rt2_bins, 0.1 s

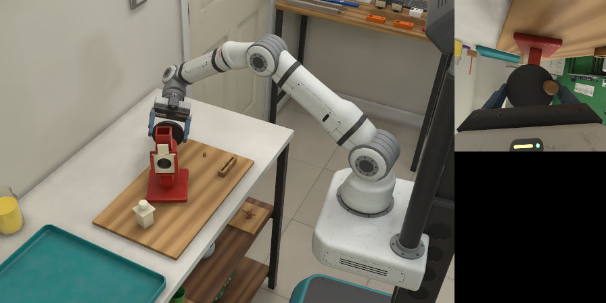R 656 66 134, -29 91 -31, -90 -37 -25, 94. Camera 19 1240 1112, 28 -73 -62, -93 -36 0

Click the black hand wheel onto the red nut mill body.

0 128 129 128 128 128 128 59
